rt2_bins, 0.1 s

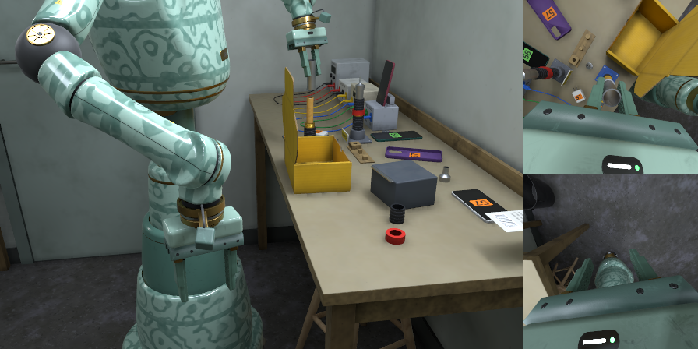R 245 -559 894, 0 -2 -100, -84 -55 1, 66. L 339 247 1074, 21 -26 -94, -79 -61 -1, 24. Base. Camera 452 -1152 1346, -18 90 -39, 98 18 -3

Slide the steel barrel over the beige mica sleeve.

0 128 128 128 128 128 128 102 127 128 125 128 128 128 214 128 128 128
